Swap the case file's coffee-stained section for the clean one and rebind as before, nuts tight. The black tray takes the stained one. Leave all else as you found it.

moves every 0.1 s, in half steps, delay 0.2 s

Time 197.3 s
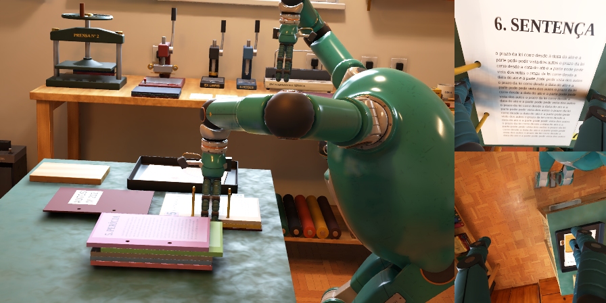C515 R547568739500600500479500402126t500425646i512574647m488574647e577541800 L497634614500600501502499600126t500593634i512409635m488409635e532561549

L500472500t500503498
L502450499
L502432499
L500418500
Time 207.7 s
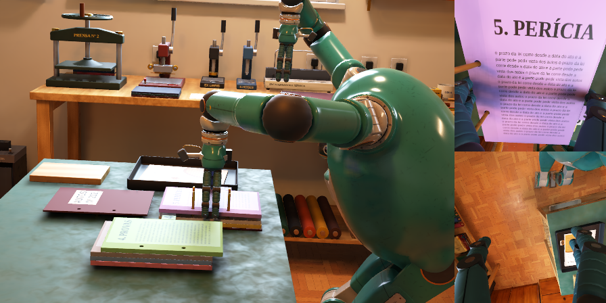C515 R547568739500600500479500402126t500425646i512574647m488574647e577541800 L497631615501600499501501600126t500589636i512411636m488411636e532562549

L500498500
hold
L500500500t500480509i500520509m500514507
Lt500493504i500506504m500505503
L500500500t500501499i500499499m500499499
L500500500t500502498i500498498m500498498
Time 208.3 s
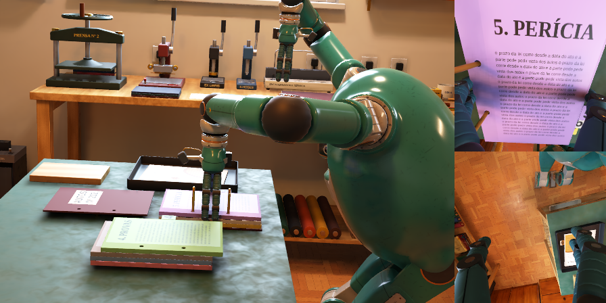C515 R547568739500600500479500402126t500425646i512574647m488574647e577541800 L497632615500600499501501600126t500590636i512411636m488411636e531563549

Lt500503498i500497498m500497498
Lt500504497i500495498m500495498
L500498500t500505496i500494497m500494497
L500488500
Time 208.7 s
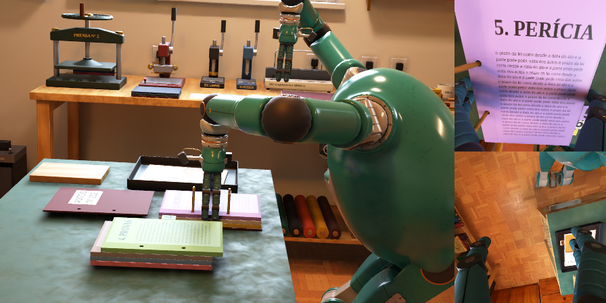C515 R547568739500600500479500402126t500425646i512574647m488574647e577541800 L497632615500600499501501600126t500593633i512408634m488408634e531563549

L500476500t500503498
L500454500t500502499
L502436499t500501499i500499499
L502424499
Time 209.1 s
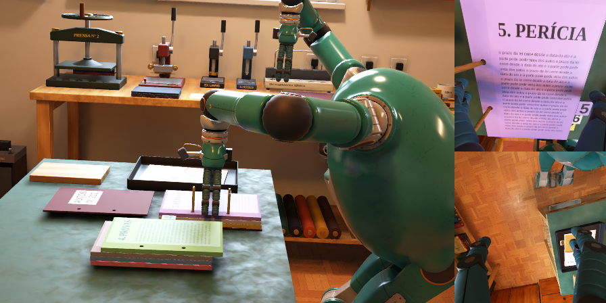C515 R547568739500600500479500402126t500425646i512574647m488574647e577541800 L497628615501600499502501600126t500598630i512403632m488403632e531562549

L498420494
L488432472500498500500
L476452446
L468474424501496502500
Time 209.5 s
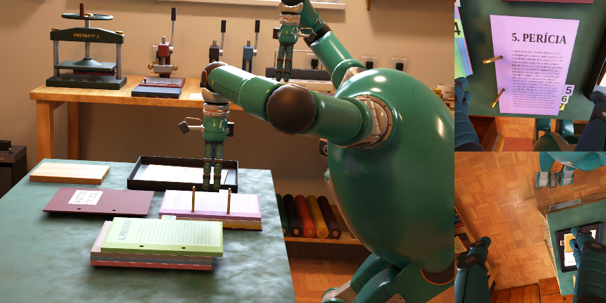C515 R547568739500600500479500402126t500425646i512574647m488574647e577541800 L497612614500600499501501600126t500598629i512403632m488403632e533558549

L462492411501494502500
L458500406499494502500
L459500408499496502500
L459500408499496504500
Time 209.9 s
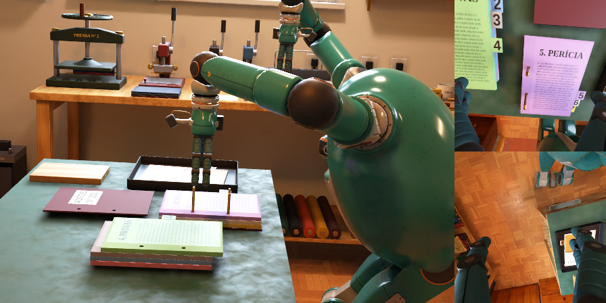C515 R547568739500600500479500402126t500425646i512574647m488574647e577541800 L490607597499600500498500600126t500598629i512403632m488403632e542555545

L459500408499494504500
L461500407499494502500
L459502408501494502500
L460512412
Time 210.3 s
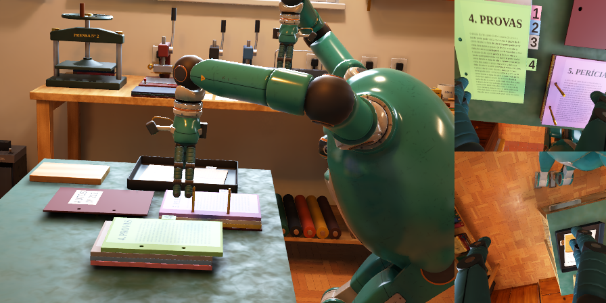C515 R547568739500600500479500402126t500425646i512574647m488574647e577541800 L481607577497600500494500600126t500598629i512403632m488403632e549552543

L464526419499496502500
L475544443499496504500
L484556465
L493548483
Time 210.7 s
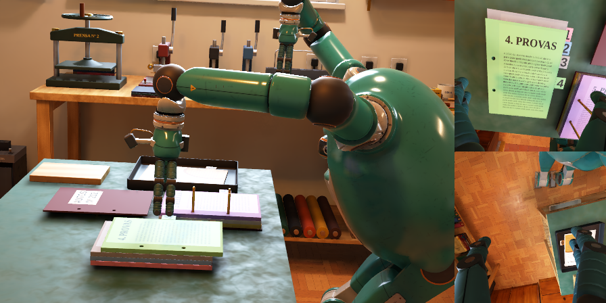C515 R547568739500600500479500402126t500425646i512574647m488574647e577541800 L473611559496600500491500600126t500598629i512403632m488403632e549553543

L496534495
L500516500
hold
hold
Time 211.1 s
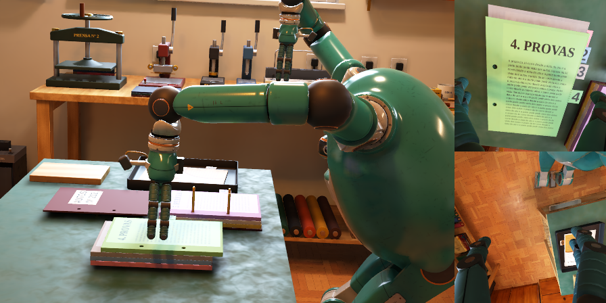C515 R547568739500600500479500402126t500425646i512574647m488574647e577541800 L471620555495600500490500600126t500598629i512403632m488403632e548554543

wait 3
L498508501
L499518502
L501532502
L501538502
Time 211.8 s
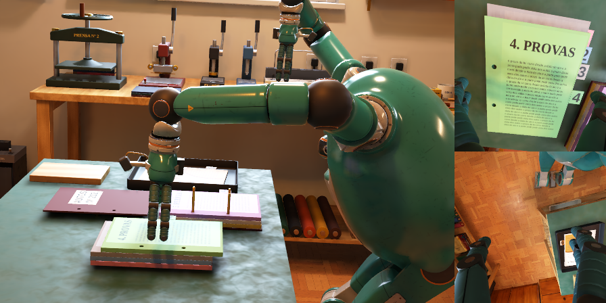C515 R547568739500600500479500402126t500425646i512574647m488574647e577541800 L471621555495600500490500600126t500598629i512403632m488403632e548554543

L500534500
L500524500
hold
hold
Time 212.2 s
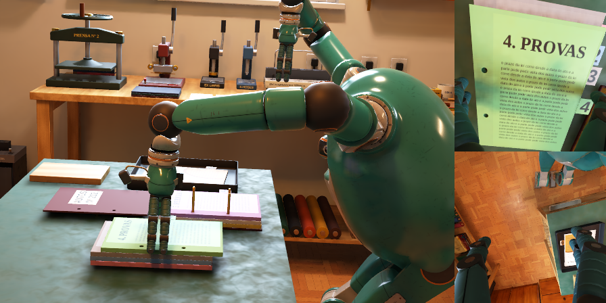C515 R547568739500600500479500402126t500425646i512574647m488574647e577541800 L471628556495600500490500600126t500598629i512403632m488403632e547556543

L500500500
hold
Lt500497503i500505502m500504502
Lt500490508i500506503m500505502
Lt500493506i500505504m500505503
L500502500t500495504i500505504m500501500
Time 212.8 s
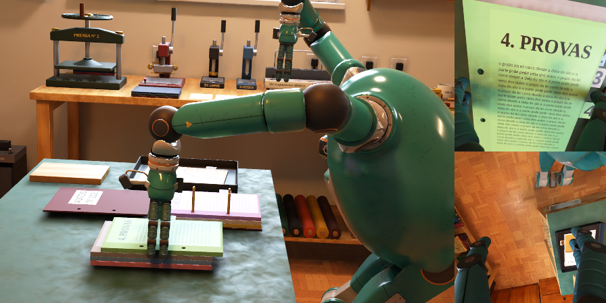C515 R547568739500600500479500402126t500425646i512574647m488574647e577541800 L472630556495600500490500600126t500598629i512405633m488403632e547556543

Lt500496502i500504502m500505503
Lt500483508i500514506m500516508
Lt500469513i500524510m500525512
Lt500465513i500527511m500528512
Lt500465513m500528512
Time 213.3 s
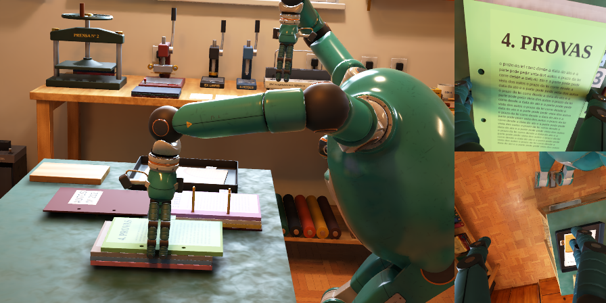C515 R547568739500600500479500402126t500425646i512574647m488574647e577541800 L472630556495600500490500600126t500590635i512411636m488409635e547556543

L500504500499500498500
hold
hold
hold
L500502500t500468511i500525510m500527511
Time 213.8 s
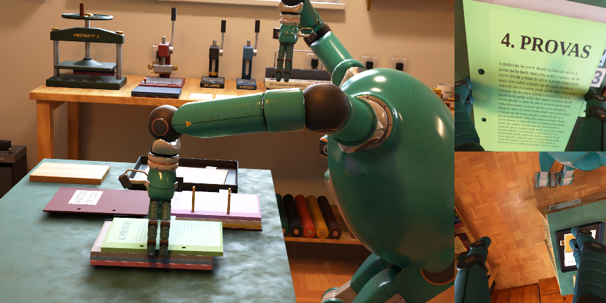C515 R547568739500600500479500402126t500425646i512574647m488574647e577541800 L472629556495600500490500600126t500589636i512412637m488409635e547556543

Lt500469511i500524510m500526511
L500500500
L500498500
L500494500
L500490500
L500480500
L500468500
L501448504
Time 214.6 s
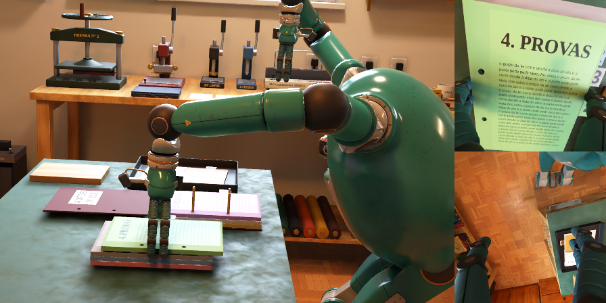C515 R547568739500600500479500402126t500425646i512574647m488574647e577541800 L472629556496600500490500600126t500589636i512412637m488410635e547556543

L505430509
L510420526
L517424545
L526442569
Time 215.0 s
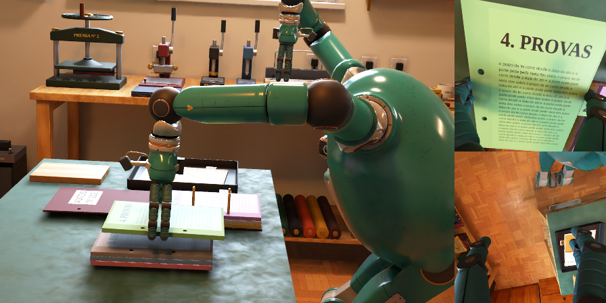C515 R547567739500600500479500402126t500425646i512574647m488574647e577541800 L472618556495600499490500600126t500589636i512412637m488410635e548554543

L534464588500502500500
L537484600
L538494602
L536500604
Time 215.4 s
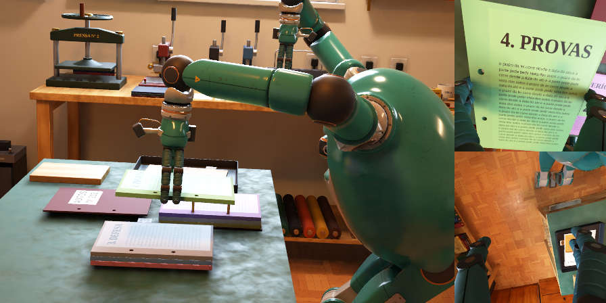C515 R547568739500600500479500402126t500425646i512574647m488574647e577541800 L477606571495600499491500600126t500589636i512412637m488410635e549552543

L537500606502502499500
L539500605e457512517
L538500602501502498500e450506523
L532508591499502498500e447510526
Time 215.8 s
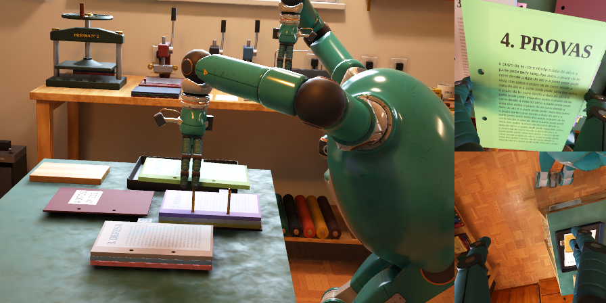C515 R547568739500600500479500402126t500425646i512574647m488574647e577541800 L485605593495600499491500600126t500589636i512412637m488410635e544554544

L528518575
L518526547502502499500
L507526519
L501516504
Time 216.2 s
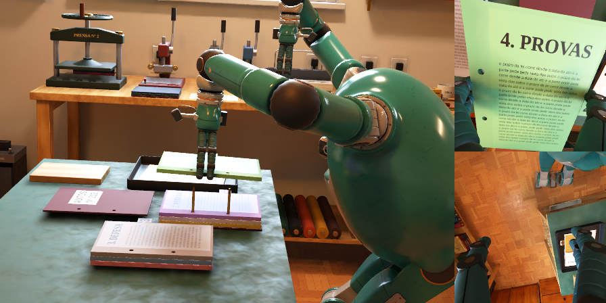C515 R547568739501600500479500402126t500425646i512574647m488574647e577541800 L492607613495600498493501600126t500589636i512412637m488410635e533557549

L500504500
hold
hold
Lt500470511i500525510m500527511
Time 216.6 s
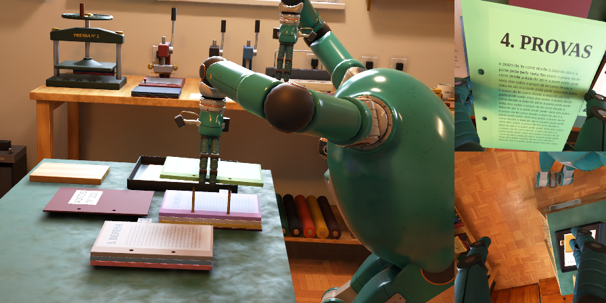C515 R547568739500600500479500402126t500425646i512574647m488574647e577541800 L493611615495600499493500600126t500589636i512412637m488410635e532558550

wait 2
L501506498501500496500
L501514498502500493500
L499516498
L500516500
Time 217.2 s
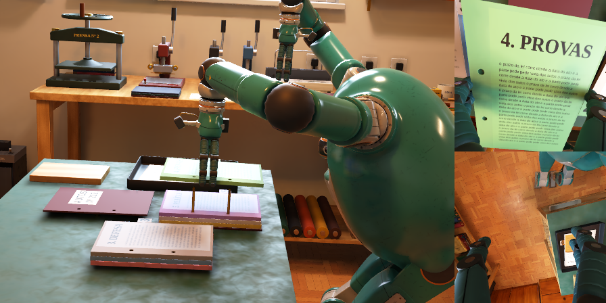C515 R547568739500600500479500402126t500425646i512574647m488574647e577541800 L493612615497600500493500600126t500590636i512412637m488410635e532558550

L500514500
L500512500
L500506500
hold
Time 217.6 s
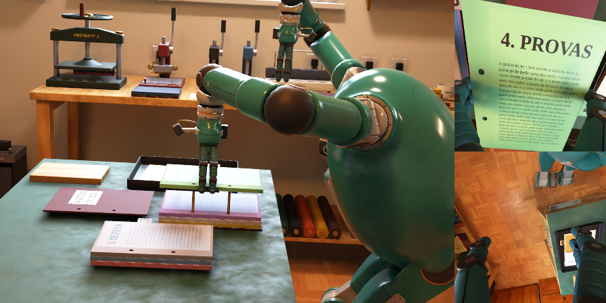C515 R547568739500600500479500402126t500425646i512574647m488574647e577541800 L493616615498600501493499600126t500590636i512412637m488410635e532559550

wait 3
L500500500
L500502500
L500506500
L500512500
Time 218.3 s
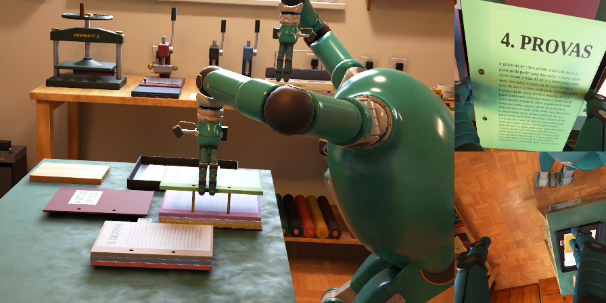C515 R547568739500600500479500402126t500425646i512574647m488574647e577541800 L493617615498600501493499600126t500590636i512412637m488410635e532559550

L500522500
L500532500
L500536500
L501536502i500526510m500528511
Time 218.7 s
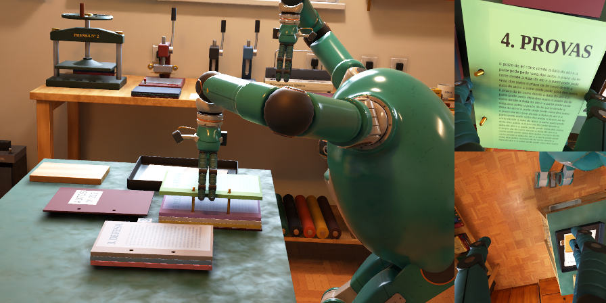C515 R547568739500600500479500402126t500425646i512574647m488574647e577541800 L493620615498600501493499600126t500590636i512412637m488410635e532560549

L500532500
L500526500
L502516499
Lt500468512m500528511
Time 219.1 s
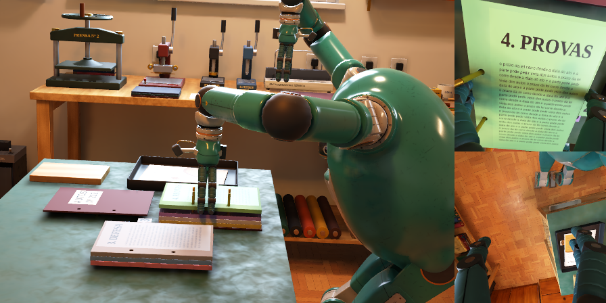C515 R547568739500600500479500402126t500425646i512574647m488574647e577541800 L493628615498600500493499600126t500590635i512412637m488410636e531562549

L500498500
hold
Lt500476510i500519508m500521509
L500500500t500492504i500506503m500507504
Lt500501500i500499500m500499500
L500502500t500502499i500497499m500497499
Lt500502498i500496498m500496498
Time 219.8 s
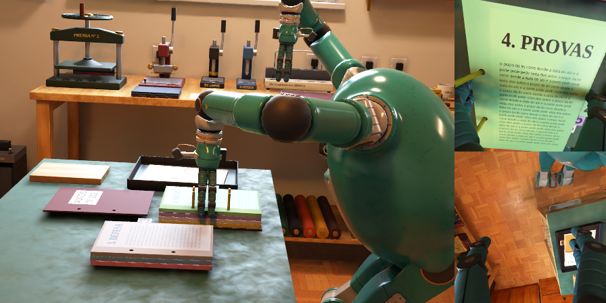C515 R547568739500600500479500402126t500425646i512574647m488574647e577541800 L493630615498600501493499600126t500591634i512412637m488410635e531563549

Lt500503497i500495498m500495498
L500498500t500505495i500494497m500495497
L500486500m500497498
L500472500t500503498i500497498
L500448500
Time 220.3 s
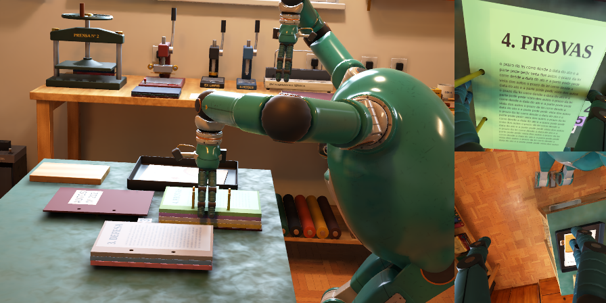C515 R547568739500600500479500402126t500425646i512574647m488574647e577541800 L493630615498600500493499600126t500595631i512405634m488403633e531563549

L499428498
L498418494
L497420482
L486446450499504498500
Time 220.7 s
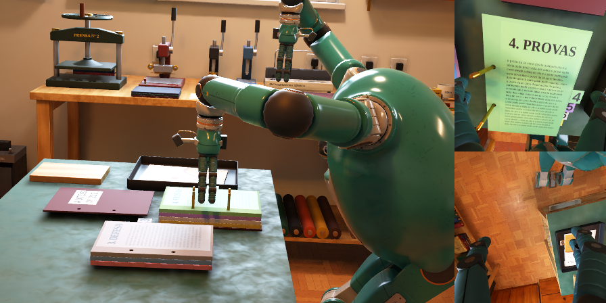C515 R547568739500600500479500402126t500425646i512574647m488574647e577541800 L493619615498600501493499600126t500599629i512403632m488402632e532560549

L474476416499506496500
L469494399499506496500
L468500397499508496500
L468500397499508496500
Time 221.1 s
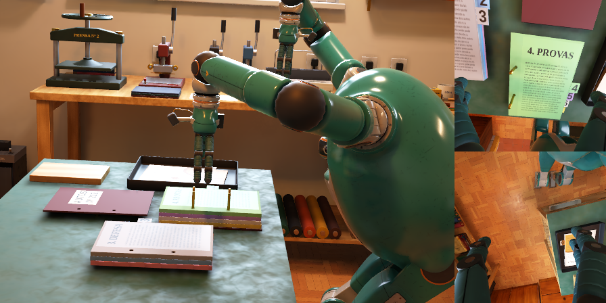C515 R547568739500600500479500402126t500425646i512574647m488574647e577541800 L490607604499600500496499600126t500598629i512402632m488402632e538556547

L468500395499506496500
L468500395498506499500
L466504397498508499500
L468516403499508498500
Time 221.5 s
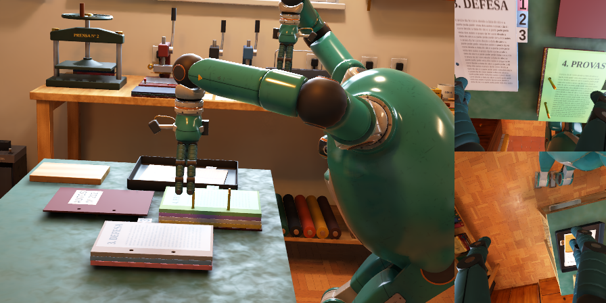C515 R547568739500600500479500402126t500425646i512574647m488574647e577541800 L483607582502600501501499600126t500598629i512402632m488402632e546553544

L473532412499506496500
L480552437498504499500
L487564462498504501500
L494556481
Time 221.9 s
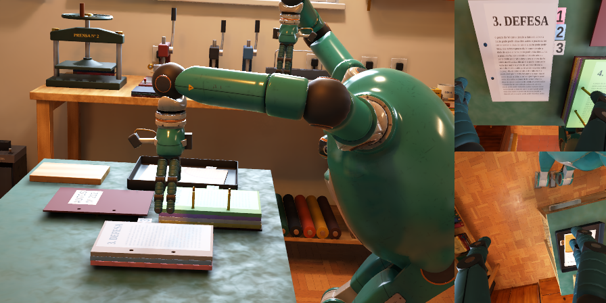C515 R547568739500600500479500402126t500425646i512574647m488574647e577541800 L477611561505600500506499600126t500598629i512402632m488402632e547554543

L498538492
L500518500
hold
L500500500
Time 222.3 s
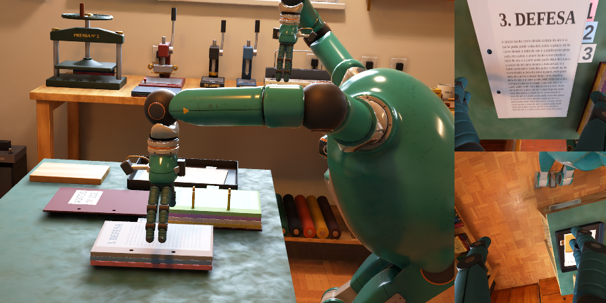C515 R547568739500600500479500402126t500425646i512574647m488574647e577541800 L475622555505600500507500600126t500598629i512402632m488402632e546556543

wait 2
L498508501
L499518502
L499530502
L499538502
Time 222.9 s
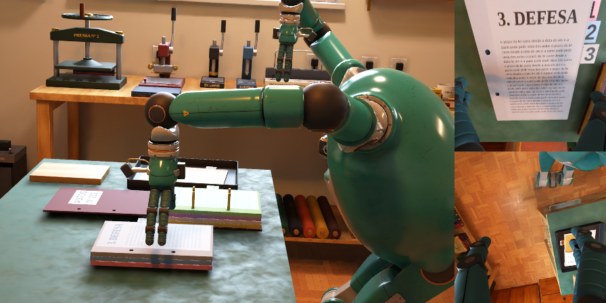C515 R547568739500600500479500402126t500425646i512574647m488574647e577541800 L475623555504600500507500600126t500598629i512402632m488402632e546556543

L500534500
L500522500
L500510500
hold
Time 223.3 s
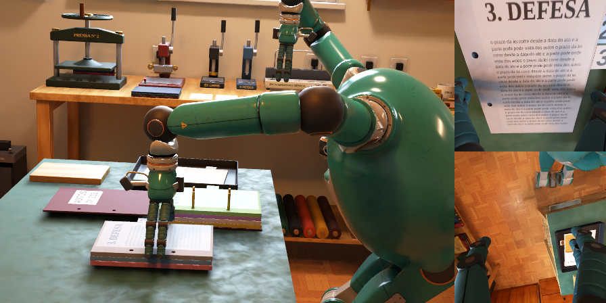C515 R547568739500600500479500402126t500425646i512574647m488574647e577541800 L475630556505600499507500600126t500598629i512402632m488402632e545557543

hold
hold
L500500500t500494505i500508505m500506503
Li500510506
L500502500t500494505m500506504
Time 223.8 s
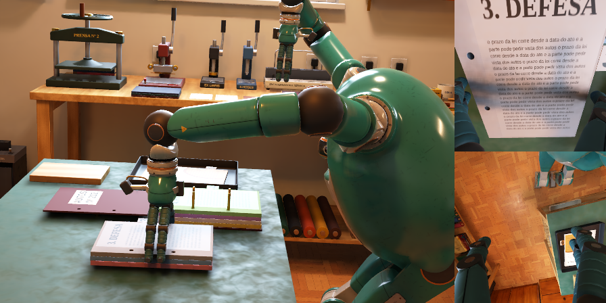C515 R547568739500600500479500402126t500425646i512574647m488574647e577541800 L475632556504600500507500600126t500598629i512403632m488403632e545558543

Lt500494504i500496497m500505504
Lt500494504i500501501m500505503
Lt500482510i500513507m500514507
Lt500469512i500524511m500525510
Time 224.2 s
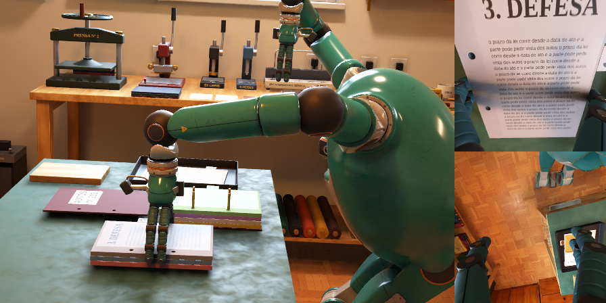C515 R547568739500600500479500402126t500425646i512574647m488574647e577541800 L475632556504600500507500600126t500593634i512406634m488409636e545558543

Lt500465513i500527512m500529511
L500504500499500498500t500464513i500527511m500530511
Lt500466512m500529511
Lt500467512i500526510m500528511
Lt500468512i500524510m500527511
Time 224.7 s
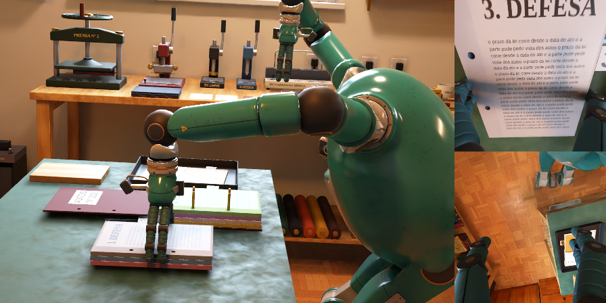C515 R547568739500600500479500402126t500425646i512574647m488574647e577541800 L475632556505600500507500600126t500590636i512409636m488412637e544558543

Lt500469512
Li500523510
Lt500470512m500526511
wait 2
L500502500t500472511i500521509m500525510
hold
L500500500t500473511
L500498500
L500494500t500471512i500522510m500526511
L500490500
L500482500
L500470500
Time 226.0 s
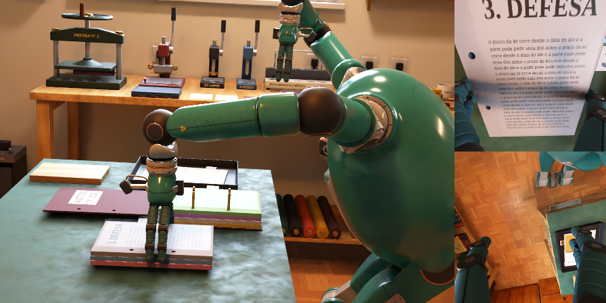C515 R547568739500600500479500402126t500425646i512574647m488574647e577541800 L475631556505600499507500600126t500590635i512410636m488412637e544558543

L501454502t500472512i500521509m500525510
L504438505
L506426515t500473511i500519508m500524509
L512422528
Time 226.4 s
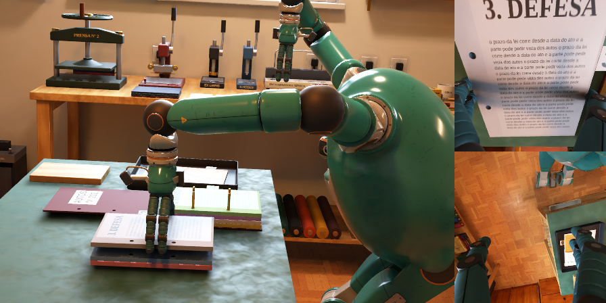C515 R547567739500600500479500402126t500425646i512574647m488574647e577541800 L475625556505600499507500600126t500591635i512411636m488412638e545557543

L522432548t500474511m500523509
L531446566t500472512i500520509m500524510
L538466581t500470512i500521509m500526510
L540482588500502500500
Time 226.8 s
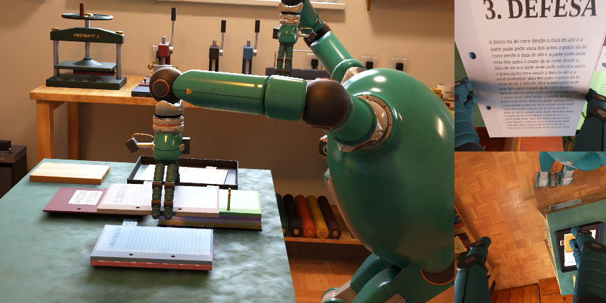C515 R547568739500600500479500402126t500425646i512574647m488574647e577541800 L478610562505600499507500600126t500591635i512411636m488413638e547554543

L541494592
L542498594
L542500594
L542500594e472506510
